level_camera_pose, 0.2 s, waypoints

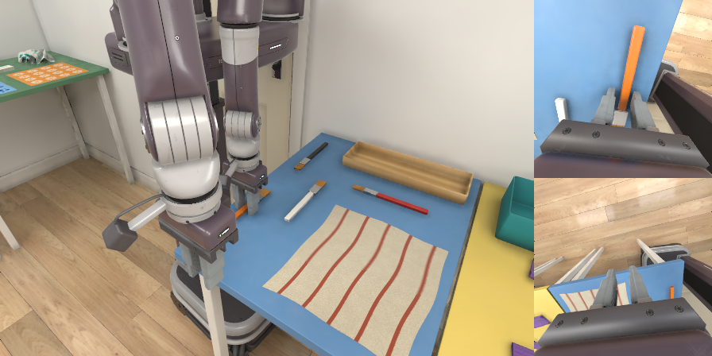R -87 369 293, 0 100 1, -79 -1 61, 24. L -50 506 598, 0 100 1, -81 0 59, 29. Base. Camera 518, 0 58 82, 100 0 0
R478592323500600501421499561024 L488627400500600501419500559029 B500500500

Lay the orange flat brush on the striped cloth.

L487627400500600501419499559030
